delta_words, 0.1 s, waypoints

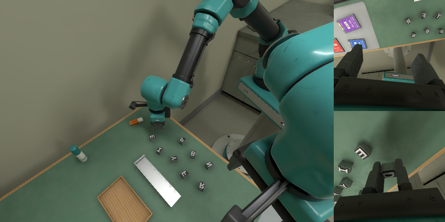R -43 533 389, 0 100 -1, 1 1 100, 25. L 149 288 67, 0 100 0, -38 0 93, 94. Camera 1386, -1 76 65, 100 2 0

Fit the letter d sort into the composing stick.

R up 10 near 40 cw 8 close 2 L right 0
